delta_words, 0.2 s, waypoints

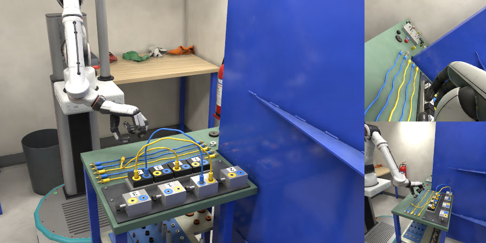R -176 669 1298, 33 92 -21, 92 -26 30, 13, tips 24 43 155, 24 91 157, 9 62 105, -14 58 94, -30 55 84. Base. Camera 787, 1 41 91, 100 -2 0

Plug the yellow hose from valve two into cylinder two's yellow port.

R left 24 down 4 near 2 tipaway 7 cw 3 tipleft 7 close 1t500500500i500500499m500500500r500500500l500500500 B500500500
